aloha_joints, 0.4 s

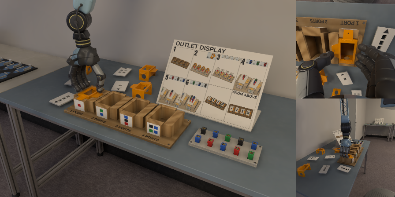R joints 2 71 17 122 56 -24 -153, 486 97 97, 3 -7 -100, -23 97 -7, 69, tips 0 -48 176, 30 45 178, 0 45 178, -30 45 178. Torso joints 852. Camera -120 -791 577, 66 60 -46, 68 -74 1
[0.031, 1.239, 0.288, 2.137, 0.970, -0.421, -2.669, 0.45, 0.000, -0.048, 0.176, 0.030, 0.045, 0.178, 0.000, 0.045, 0.178, -0.030, 0.045, 0.178, 0.852]

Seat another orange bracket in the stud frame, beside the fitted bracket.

[0.030, 1.239, 0.288, 2.137, 0.970, -0.420, -2.669, 0.50, 0.000, -0.051, 0.176, 0.030, 0.048, 0.178, 0.000, 0.048, 0.178, -0.030, 0.048, 0.178, 0.852]
